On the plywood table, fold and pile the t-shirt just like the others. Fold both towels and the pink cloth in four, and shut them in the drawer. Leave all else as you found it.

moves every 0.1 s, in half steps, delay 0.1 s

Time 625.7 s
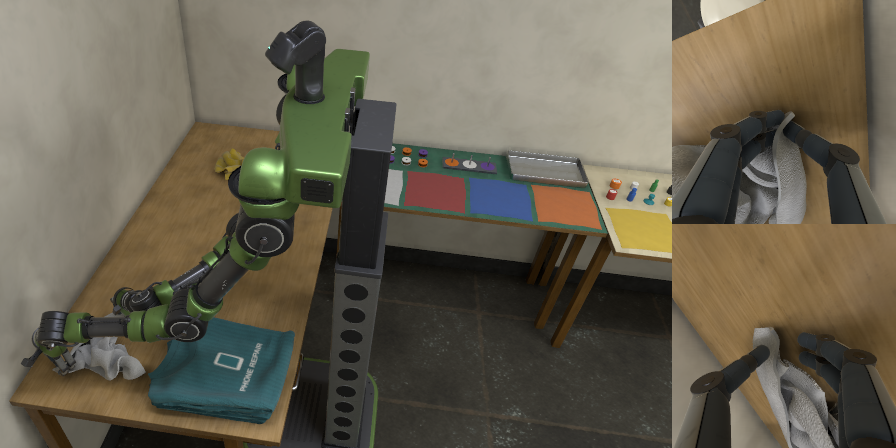C541 R353835509465590527571544445031t500475645i512524646m488524646e449767537 L321837465500600500414500551000t500506643i512492645m488492644e422767458

R502506502500500502500t500499500m500501500
R502508502
hold
hold
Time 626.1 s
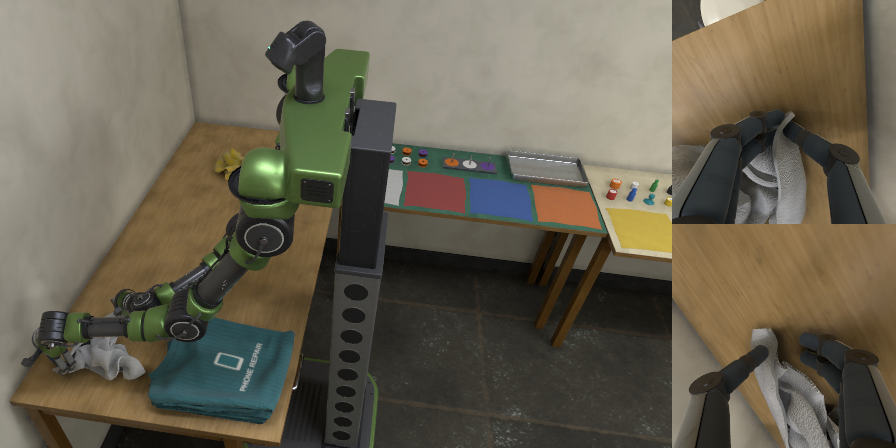C541 R353836509464589528571545446033t500474645i512525646m488525646e449767536 L321837465500600500414500551000t500506643i512492645m488492644e422767458

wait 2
R496498511503500504500t500502500i500499500m500499500
R491498518506500507500t500506498i500496499m500496499
R486498523506500507500t500511496i500492498m500492498
R486498523504500507500t500513496i500490498m500490498
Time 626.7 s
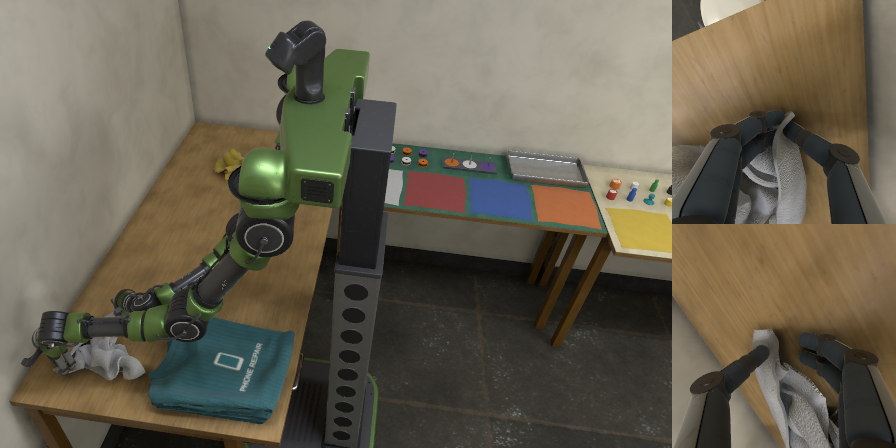C541 R352836511462588529570548446027t500478644i512522646m488522646e448767537 L321837465500600500414500551000t500506643i512492645m488492644e422767458

R486500519t500516494i500487496m500486496
R487500517t500495503i500503502m500503502
R488502513t500496503i500501502m500501502
R492500510t500494505i500503503m500503503
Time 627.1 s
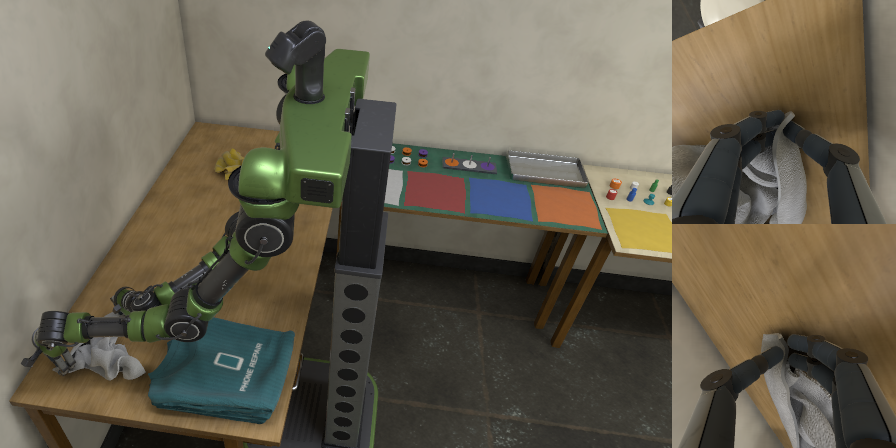C541 R349837514460587530569550447011t500487642i512515645m488515645e447767537 L321837465500600500414500551000t500506643i512492645m488492644e422767458

R497502505t500500501i500499500m500499500
Rt500508497i500493498m500493498
R502502502t500500501i500500501m500499500
R502502500t500505499i500496499m500496499
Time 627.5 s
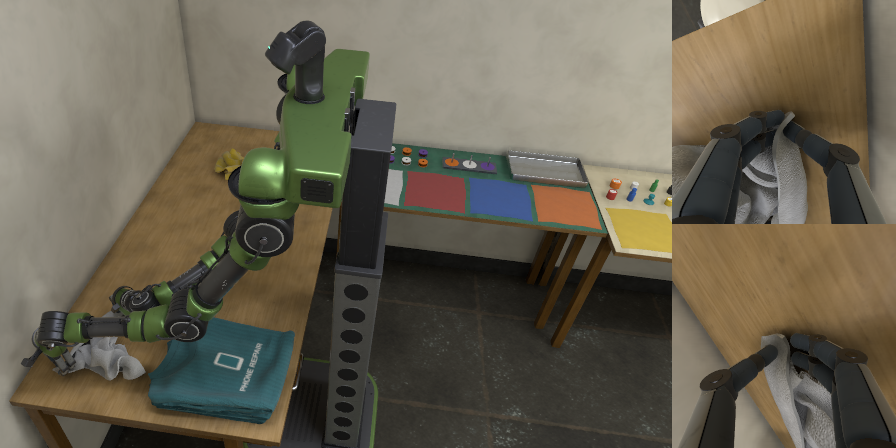C541 R348837514460587530569550447008t500488643i512513645m488513645e447766537 L321837465500600500414500551000t500506643i512492645m488492644e422767458

R504502499t500498502i500500501m500500501
R506502499t500502500i500498500m500498500
R506500499t500510495i500492497m500492497
Rt500500501i500501500m500501500
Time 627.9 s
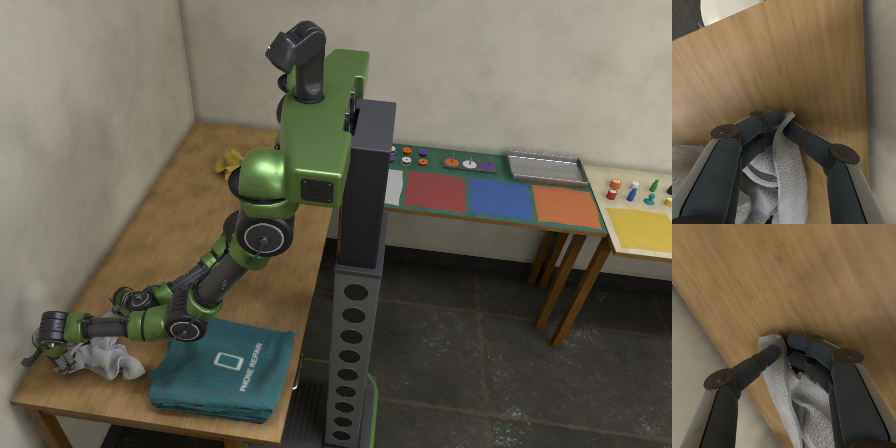C541 R348838514460587530569550447006t500489644i512512646m488511646e447766537 L321837465500600500414500551000t500506643i512492645m488492644e422767458

Rt500505498i500496499m500496499
Rt500510495i500491497m500492497
Rt500518490i500485494m500485494
hold
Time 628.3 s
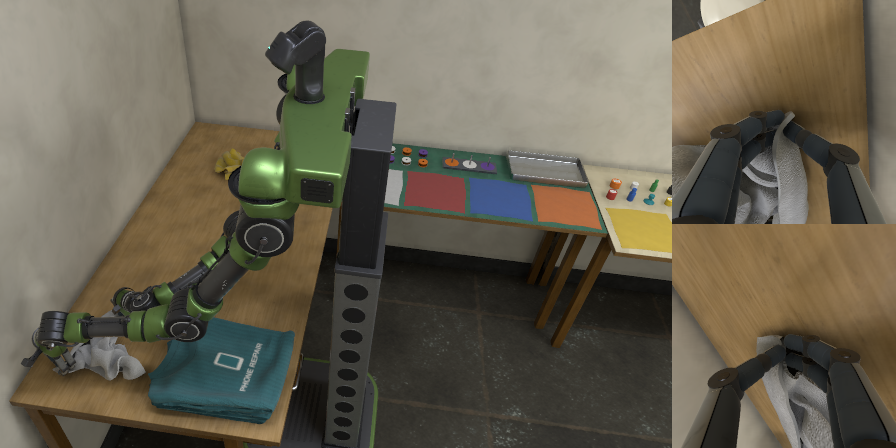C541 R349838514460587530569550447000t500497641i512505644m488505643e447766537 L321837465500600500414500551000t500506643i512492645m488492644e422767458

Ri500489495m500489495
Rt500511494
hold
hold
Rt500512494m500489495
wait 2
R506492499i500489495 L502494502
R510486498t500506497i500494497m500494497 L502490502
R511478496t500493502i500504501m500504501 L502484502500502500500
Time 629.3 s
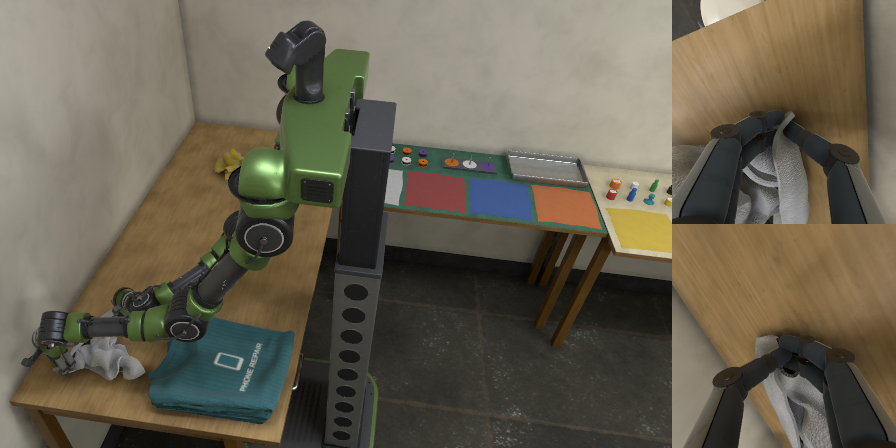C541 R349838514460587530569550447000t500500640i512504643m488504644e447767537 L321837465500600500414500551000t500506643i512492645m488492644e422767458

R513474495t500487505i500509503m500509503 L500480502
R509470496499500496500t500482505i500514503m500514503 L501478504
R507470496497500495500t500490503i500508502m500508502 L501476504500502500500
R504468497492500491500t500491501i500508501m500509501 L501472504
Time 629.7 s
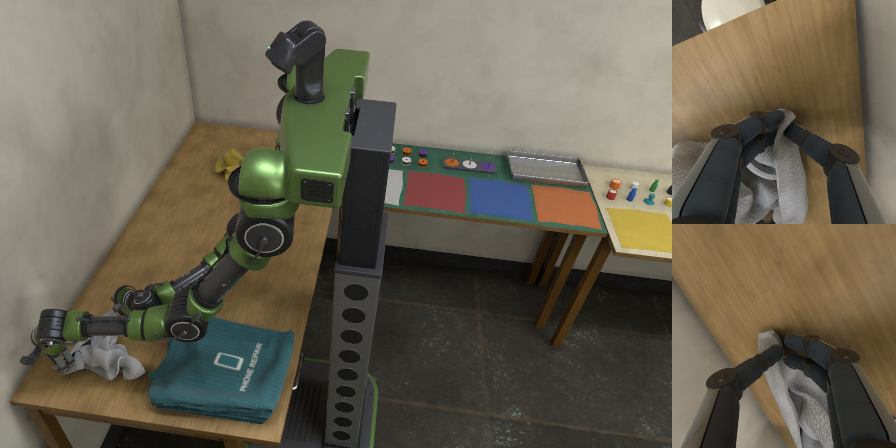C541 R350834513461587530569549447012t500485645i512514646m488514646e449768538 L321835465500600500414500552000t500506643i512492645m488493644e422767458

R502470498489500488500t500496500i500504500m500504500 L501470504500504500500
R500468498489500484500t500495500i500506500m500505500 L503470504
R500470498488500482500i500504500 L501468504498504500500
R500470498486500482500t500496500i500504500m500504500 L501468504
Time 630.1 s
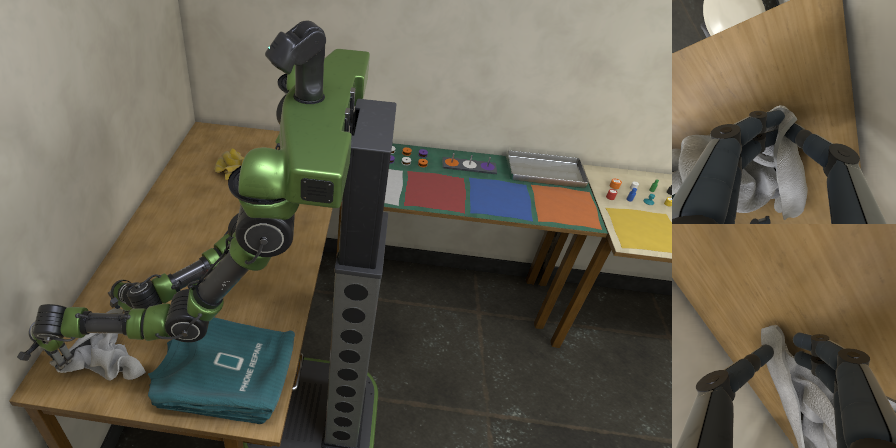C541 R350829512467591525572541444024t500479646i512520647m488520647e449768539 L321830466500600500415500553000t500506643i512492645m488493644e423767458

R500470498487500484500t500496500i500503500m500504500 L501468504500504500500
R500472500487500484500i500503500 L501468504
R500474500487500484500t500497500i500503500m500504500 L501468504500504500500
R500478500489500484500 L501470504
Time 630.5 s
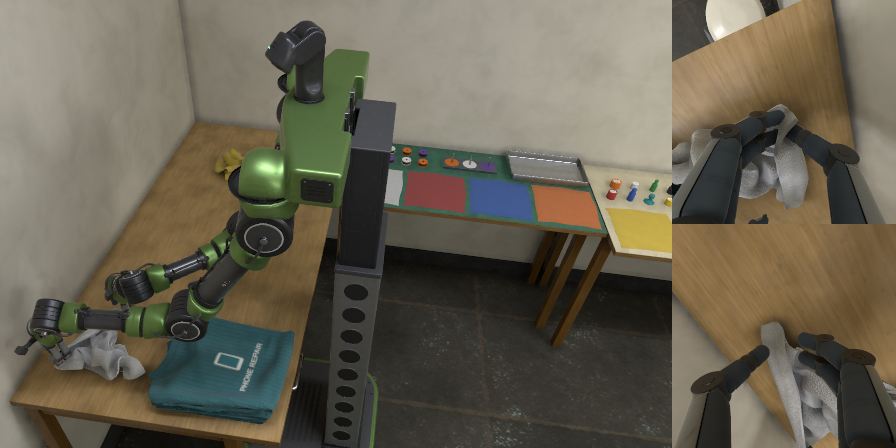C541 R350825511476595518575530442032t500474646i512524647m488524647e448768540 L321825466500600500416500555000t500506643i512492645m488493644e422767458

R498480498489500486500t500498500i500503500m500503500 L501472504
R498484500489500486500 L501474504500502500500
R500488502489500488500t500498500i500502500 L501476504
R502490502492500489500m500501500 L501480504500502500500
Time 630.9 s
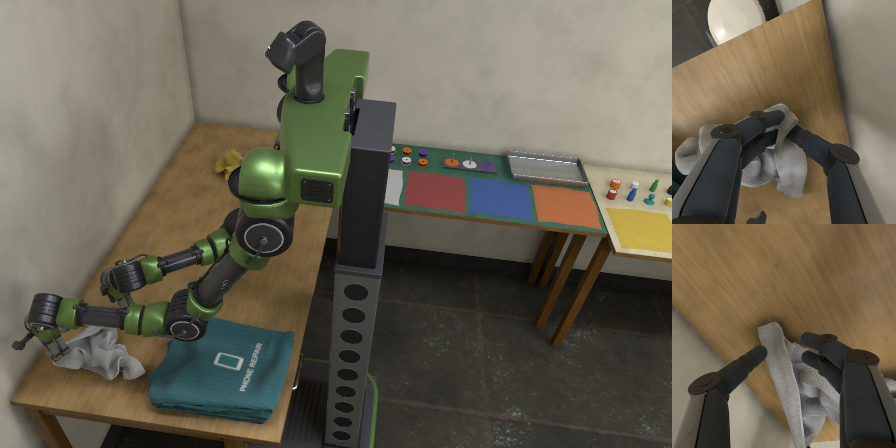C541 R350822511484598512578520440038t500472646i512527647m488527647e445767541 L321821466500600500417500556000t500506643i512492645m488493644e422767458

R502492502494500491500 L502482502500502500500
L502488502
R500498502497500496500
hold
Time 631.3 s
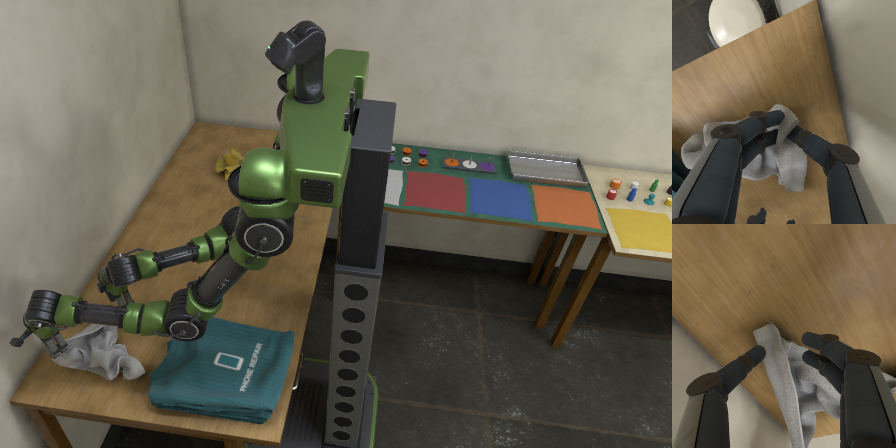C541 R350821511489599509578514440039t500471646i512528647m488528647e444766541 L321819467500600500418500557000t500506643i512492645m488493644e422767458

hold
R502498502
hold
R500498502t500499500i500501500m500501500
R495500505498496498500
R487502509497494496500t500498500i500502500m500502500
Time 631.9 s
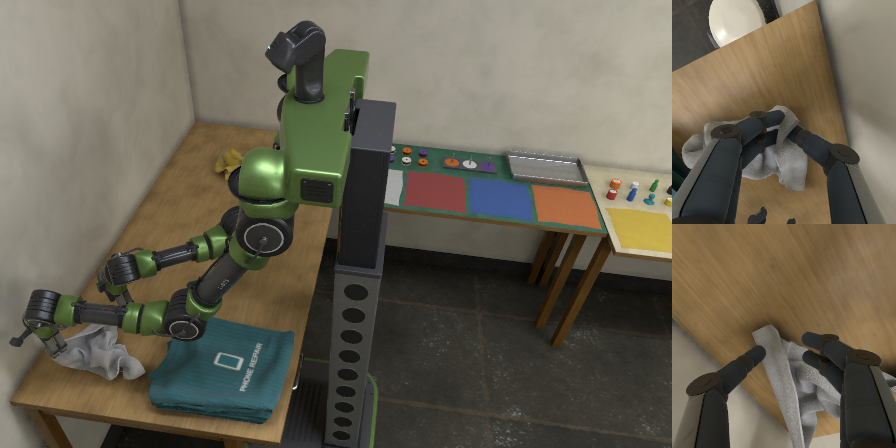C541 R350821511489599508578514440040t500471646i512528647m488528647e443766541 L321819467500600500418500557000t500506643i512492645m488493644e422767458

R480506512497492495500
R476508513497490495500t500497500i500503500m500503500
R475512515494488493500
R476514513494486493500t500496500i500504500m500504500
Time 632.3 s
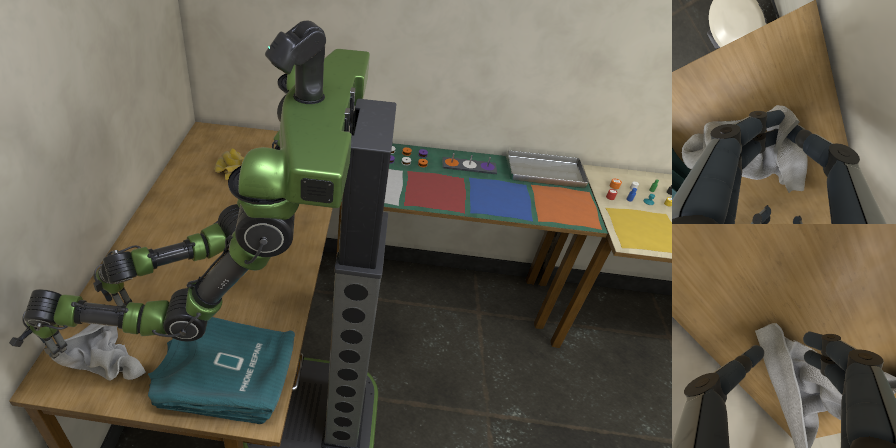C541 R346822512492599506582510443045t500468646i512530647m488530647e440765542 L321819467500600500418500557000t500506643i512492645m488493644e422767458

R477518515494484493500
R478522513494484493500t500496500i500504500m500504500
R484524511494484491500
R487526509494486493500t500497500i500503500m500503500
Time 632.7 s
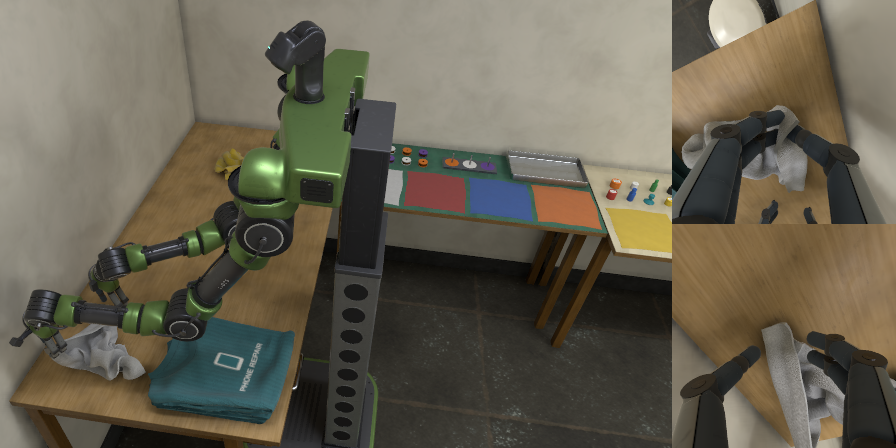C541 R342826514496600503587505450053t500464646i512534647m488534647e437762543 L321819467500600500418500557000t500506643i512492645m488493644e422767458

R493526506494488493500
R499530504495490495500i500502500
R501532504
R502532502m500501500
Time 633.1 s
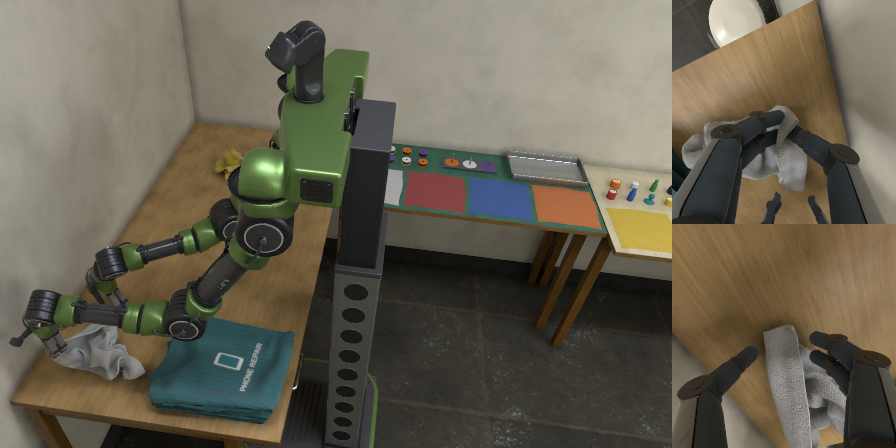C541 R341831515500600500590500456057t500462646i512536647m488536647e435761544 L320819466500600500418500557000t500506643i512492645m488493644e422767458

R502532502
R502530502
R502526502
R500518502t500502500i500498500m500498500
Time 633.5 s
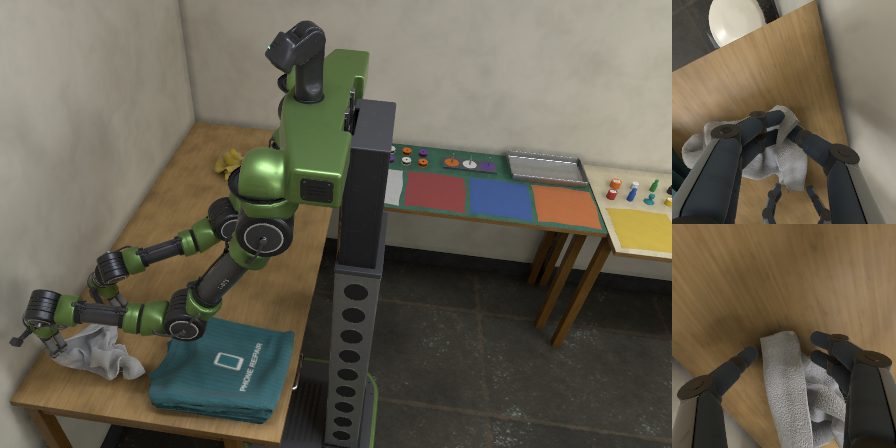C541 R341836515500600500590500457057t500462646i512537647m488537647e433760543 L321819466500600500418500557000t500506643i512492645m488493644e422767458

R498510502t500507499i500495499m500494499
R497504505t500501500i500499500m500499500
R497500505t500510498i500492499m500492499
R495498505t500519495i500484497m500485497
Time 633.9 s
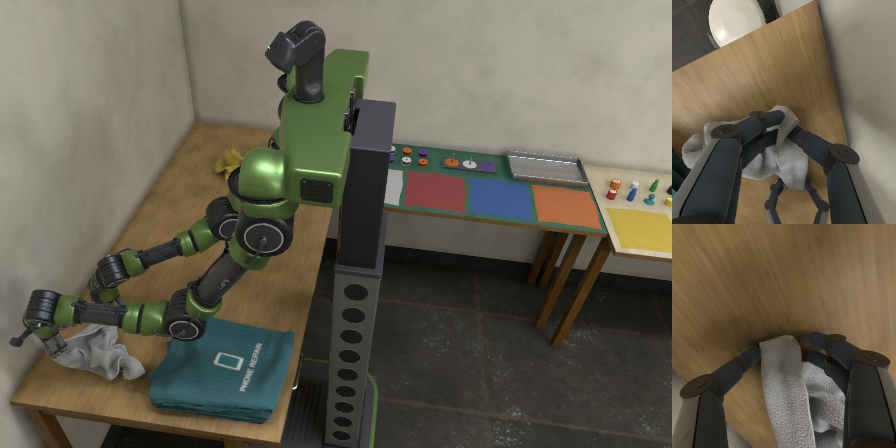C541 R340838515500600500590500457051t500466645i512534646m488534646e432759543 L321819467500600500418500557000t500506643i512492645m488493644e422767458

R495498505t500525492i500479495m500480495
R495498505t500521493i500482495m500482495
R497498505t500509498i500490498m500490498
R497498505t500502501i500497500m500496500
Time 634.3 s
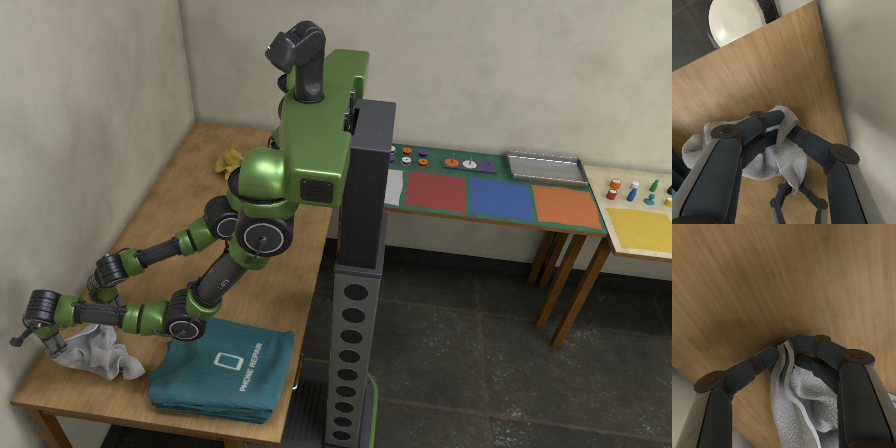C541 R339838516500600500590500457007t500490638i512513642m488515642e431758543 L321819466500600500418500557000t500506643i512492645m488493644e422767458

R497498505t500494504i500504503m500502502
R497498505t500489505i500508504m500506503
R495498505t500488505i500509503m500507503
R495498505t500494503i500503502m500503502
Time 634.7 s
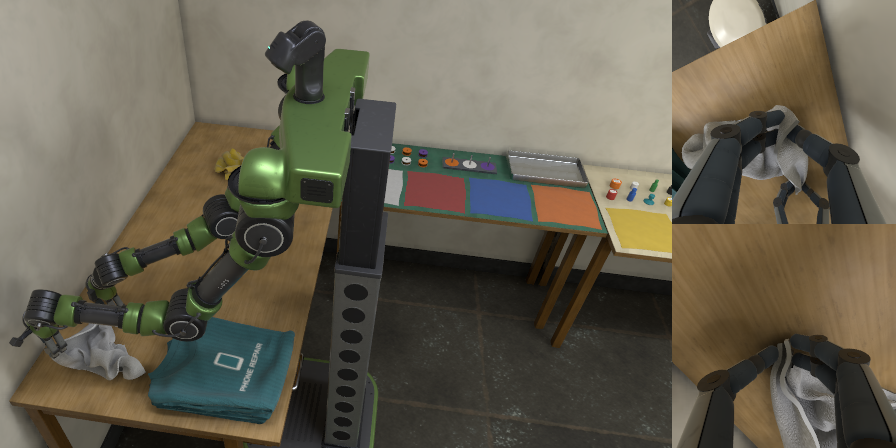C541 R338838516500600500590500457019t500482643i512518645m488518645e430757543 L321819466500600500418500557000t500506643i512492645m488493644e422767458

R495496505t500500501i500499500
Rt500506498i500495499m500496499
Rt500511497i500492498m500492498
R500498502t500508497m500494498
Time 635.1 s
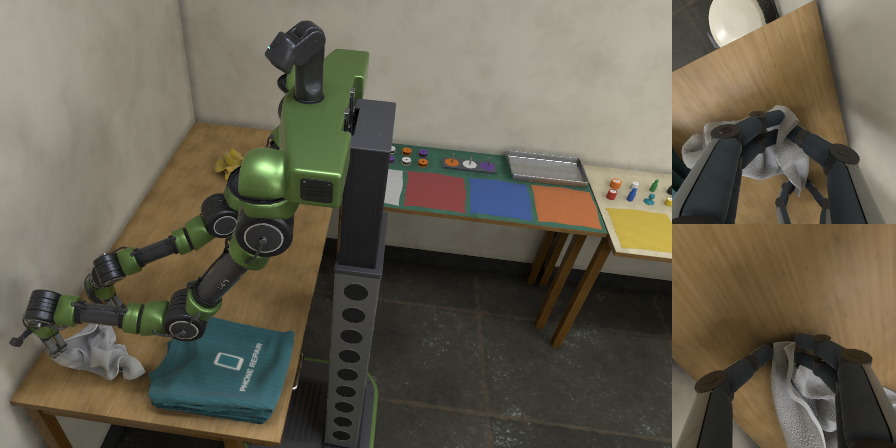C541 R337838517500600500590500457019t500482644i512518646m488519646e429757543 L320819466500600500418500557000t500506643i512492645m488493644e422767458

Rt500503500i500497500m500497500
Rt500499501
Rt500498502i500501501m500500501
Rt500498501
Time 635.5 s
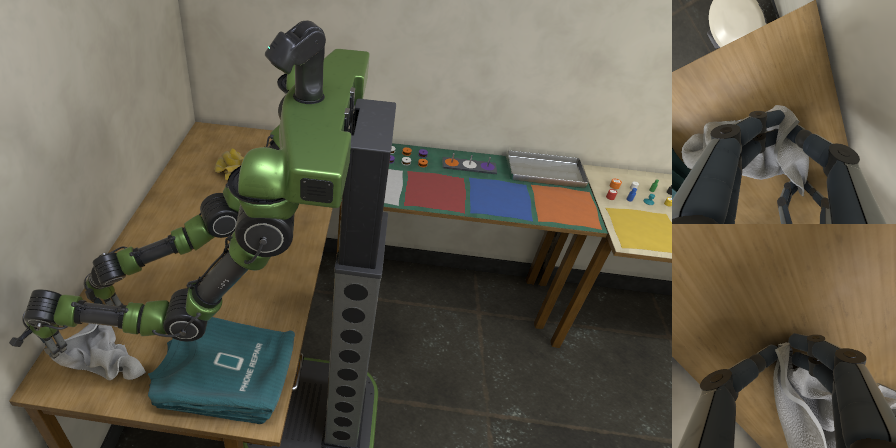C541 R337838517500600500590500457013t500485644i512514646m488515646e429756543 L321819466500600500418500557000t500506643i512492645m488493644e422767458

hold
R502494502t500498500i500502500m500501500
R502492500t500495501i500504501m500504501
R500488498t500494501i500506501m500505501
R499486496t500495501m500505501
R499484496m500503500
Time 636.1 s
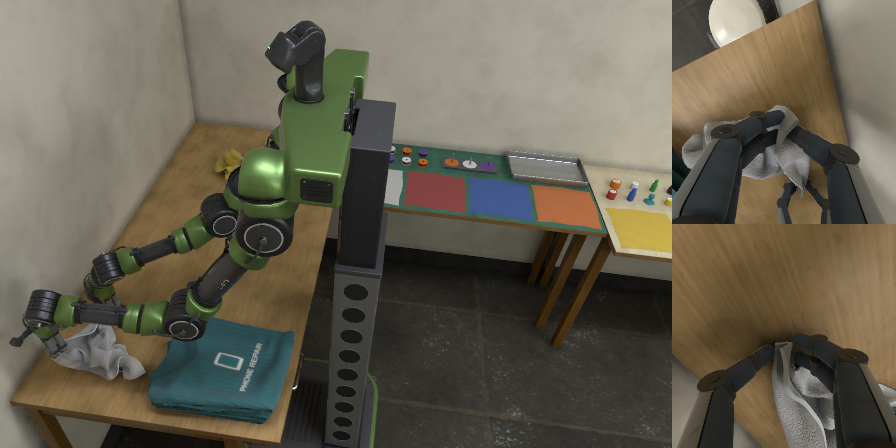C541 R337837516500600499590500457022t500480645i512519647m488519647e429756542 L321819467500600500418500557000t500506643i512492645m488493644e422767458

R500486498i500502500
R502490500
hold
R502496502
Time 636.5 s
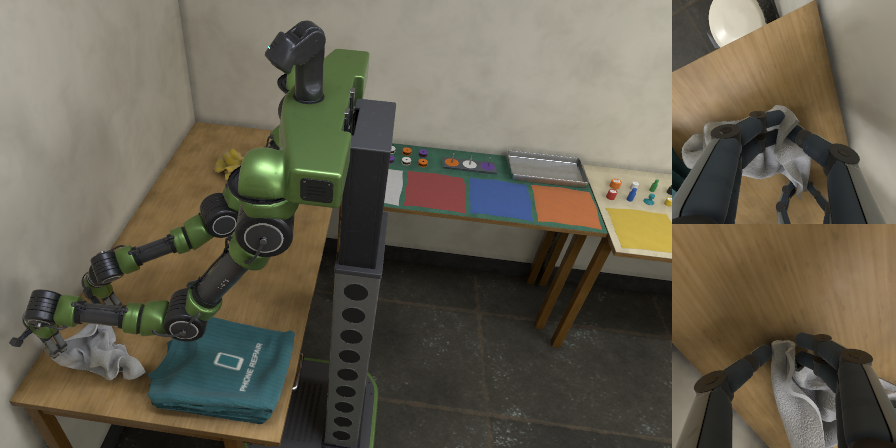C541 R336835516500600500590500457026t500478646i512521647m488521647e429756542 L321819466500600500418500557000t500506643i512492645m488493644e422767458

Rm500499500
Rt500506498i500495499m500495499
Rt500512496i500491497m500491497
Rt500515494i500488496m500489496
Rt500513495i500489497m500489497
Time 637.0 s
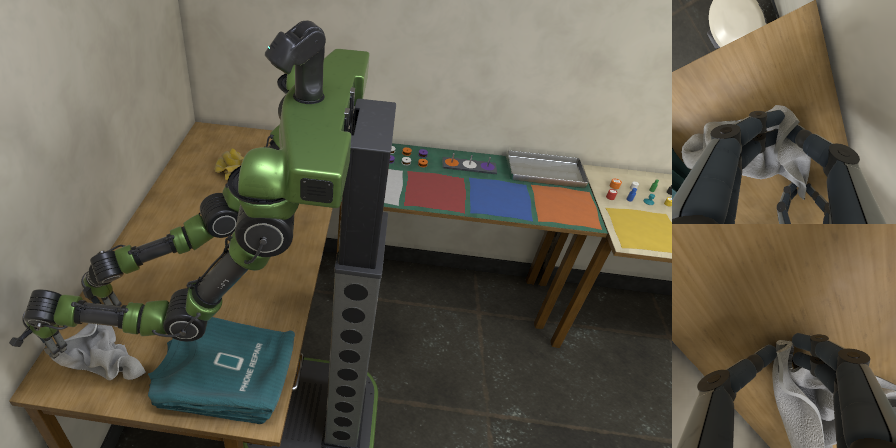C541 R336835516500600500590500457008t500489642i512514644m488514644e429756542 L321819466500600500418500557000t500506643i512492645m488493644e422767458

Rt500511496i500490497m500490497
Rt500512495i500490497m500488496
Rt500515494i500489496m500486495
Rt500515493i500488496
Ri500488495m500485494
Rt500516492i500487495
hold
Rm500484494
hold
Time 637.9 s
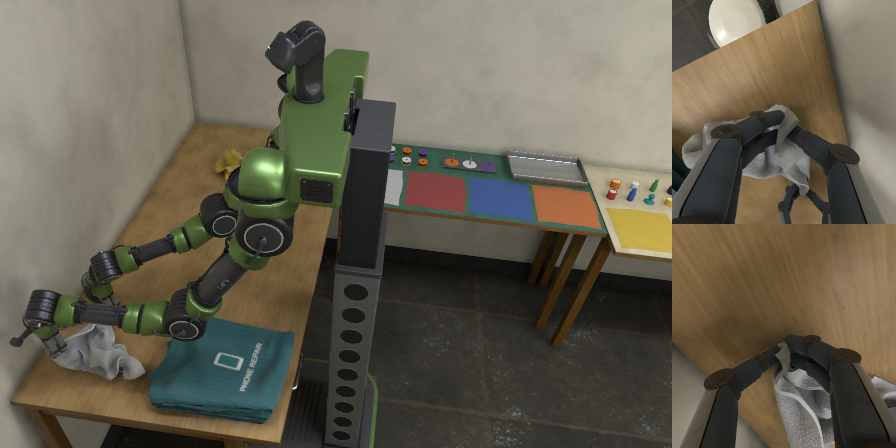C541 R336835516500600500590500457002t500491642i512509644m488512645e429756542 L321819466500600500418500557000t500506643i512492645m488493644e422767458

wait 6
R504496501
hold
hold
hold
R505490503 L504492501
R507482503500502500500 L504488501
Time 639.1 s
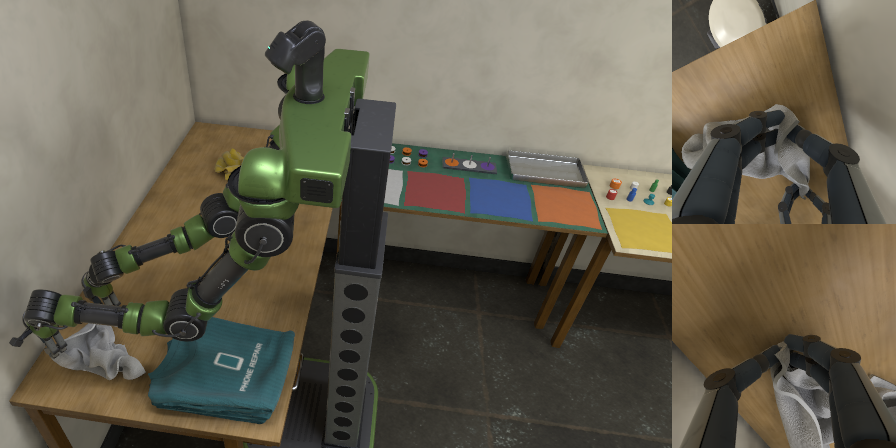C541 R337835516500600500590500457002t500491642i512509644m488512645e429756542 L321819466500600500418500557000t500506643i512492645m488493644e422767458

R509474504 L504484501
R511470504 L506480501
R513464503500502500500 L506478501
R515462503500504500500 L508476500
